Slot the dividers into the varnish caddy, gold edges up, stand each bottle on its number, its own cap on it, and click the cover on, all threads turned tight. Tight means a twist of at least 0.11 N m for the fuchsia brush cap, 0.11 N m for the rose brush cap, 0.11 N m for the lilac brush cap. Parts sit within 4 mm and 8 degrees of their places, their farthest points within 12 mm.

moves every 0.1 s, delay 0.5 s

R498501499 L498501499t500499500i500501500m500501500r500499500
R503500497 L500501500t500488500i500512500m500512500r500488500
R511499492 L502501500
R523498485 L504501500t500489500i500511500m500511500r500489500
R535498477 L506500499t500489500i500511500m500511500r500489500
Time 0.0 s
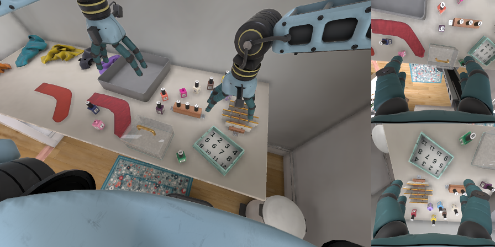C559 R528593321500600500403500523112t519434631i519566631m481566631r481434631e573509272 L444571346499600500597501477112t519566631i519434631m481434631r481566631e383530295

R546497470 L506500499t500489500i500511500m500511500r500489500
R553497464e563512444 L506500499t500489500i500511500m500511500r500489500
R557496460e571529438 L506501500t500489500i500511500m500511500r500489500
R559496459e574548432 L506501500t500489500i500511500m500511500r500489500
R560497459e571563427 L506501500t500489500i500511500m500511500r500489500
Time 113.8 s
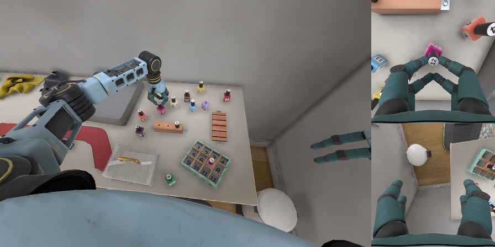C558 R592589278500600500403500523112t519434631i519566631m481566631r481434631e614554211 L458642373501600499400501502014t518515630i519485630m481495627r481506627e410578312

L494501492499442499500
L496501492499450500500
L497501494500459500500
L498501496500473500500
hold
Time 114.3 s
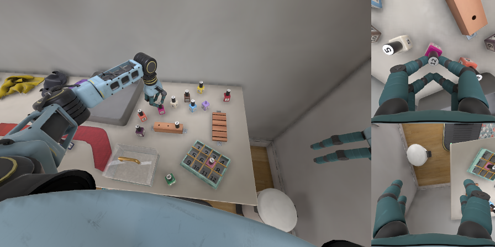C558 R592589278500600500403500523112t519434631i519566631m481566631r481434631e614554211 L455642371501600500438501421014t518515630i519485630m481495627r481506627e406580309

hold
L499502499500498500500
hold
hold
hold
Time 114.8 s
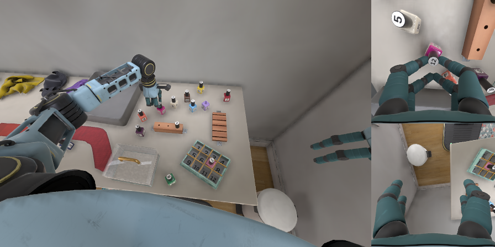C558 R592589278500600500403500523112t519434631i519566631m481566631r481434631e614554211 L454642368501600501493501400014t518515630i519485630m481495627r481506627e403582307

L498505499
L498509500500502500500
L499509501500512500500
L500507503500525500500
L501506505500542500500
L502506508500555500500
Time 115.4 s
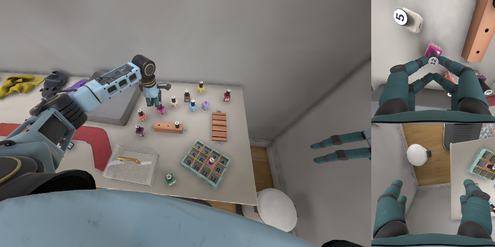C558 R592589278500600500403500523112t519434631i519566631m481566631r481434631e614554211 L454643368501600501496501400014t518515630i519485630m481495627r481506627e403582307

L503506508500563500500
L505506508500566500500
L506506506500567501500e520492512
L508506505500568501500
L508506503500568500500
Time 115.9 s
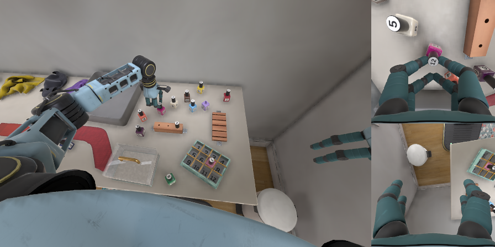C558 R592589278500600500403500523112t519434631i519566631m481566631r481434631e614554212 L454644370502600501475501403014t519515630i519485630m481495627r481506627e404582308

L509506501500568500500
L509506499501568500500
L509506497501568500500
L508506495501569500500
L507506494500569500500
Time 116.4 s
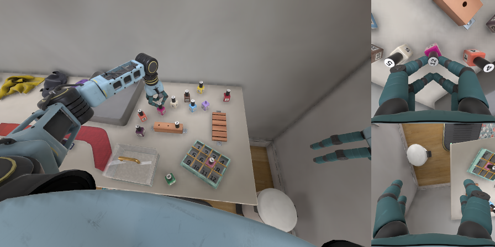C558 R592589278500600500403500523112t519434631i519566631m481566631r481434631e614554212 L457644373502600499409501458014t519515630i519485630m481495627r481506627e409579311

L506506492500569500500e509495505
L504506491500568500500e507494505
L502506490500568499500
L500506490500567499500
L499506490500564499500
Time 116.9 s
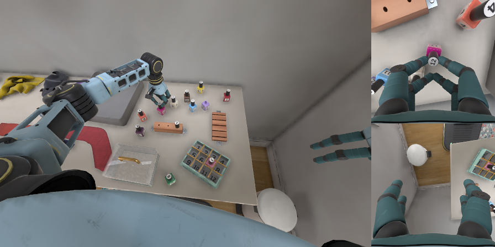C558 R592589278500600500403500523112t519434631i519566631m481566631r481434631e613554212 L460644372500600498412501547014t519515630i519485630m481495627r481506627e412578313

L497506491500559499500
L497506492500551499500
L496506493500542500500
L497506495499528500500
hold
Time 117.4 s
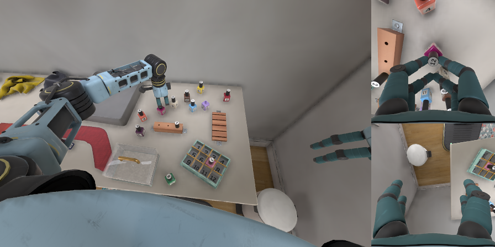C558 R592589278500600500403500523112t519434631i519566631m481566631r481434631e613554212 L463644369498600499485501599014t519515630i519485630m481495627r481506627e410576313

hold
L498505499
hold
hold
hold
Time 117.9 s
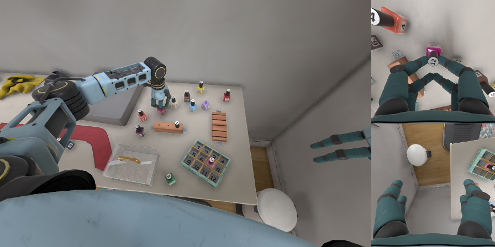C558 R592589278500600500403500523112t519434631i519566631m481566631r481434631e614554212 L462644367497600501549501587014t519515630i519485630m481495627r481506627e408575313

L499495499
L499483499500498499500
L502466496500491499500
L506451489500483499500e501481507
L516447475499477500500e503481507
L525449462499472500500
